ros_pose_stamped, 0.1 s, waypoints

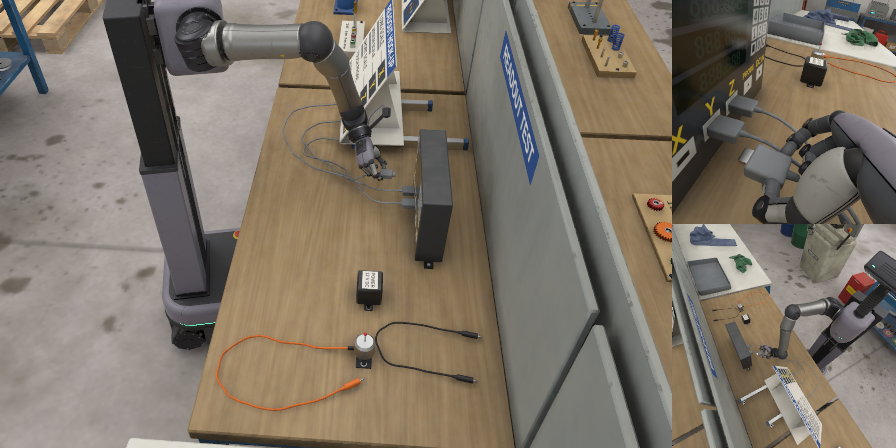R 513 -298 68, 56 -26 -79, -39 -92 2, 14, tips 14 21 91, 16 56 92, 5 37 53, -8 36 47. Base. Camera 189 -1521 1135, 11 70 -71, 99 -15 0
pose: {position: {x: 0.5132, y: -0.2975, z: 0.0677}, orientation: {x: 0.927, y: -0.186, z: 0.316, w: 0.076}}
gripper: {position: 0.0136}
thumb: {thumb_x: 0.0143, thumb_y: 0.0206, thumb_z: 0.0912}
index: {index_x: 0.0159, index_y: 0.0561, index_z: 0.0921}
middle: {middle_x: 0.0051, middle_y: 0.0374, middle_z: 0.0528}
ring: {ring_x: -0.0082, ring_y: 0.0358, ring_z: 0.0467}
base: {forward: 0.0000, left: 0.0000, turn_left: 0.000}

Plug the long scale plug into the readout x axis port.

pose: {position: {x: 0.5528, y: -0.3018, z: 0.0546}, orientation: {x: 0.941, y: -0.094, z: 0.321, w: 0.045}}
gripper: {position: 0.0000}
thumb: {thumb_x: 0.0157, thumb_y: 0.0394, thumb_z: 0.0819}
index: {index_x: 0.0182, index_y: 0.0366, index_z: 0.0802}
middle: {middle_x: 0.0051, middle_y: 0.0374, middle_z: 0.0527}
ring: {ring_x: -0.0081, ring_y: 0.0349, ring_z: 0.0474}
base: {forward: -0.0003, left: 0.0000, turn_left: 0.000}
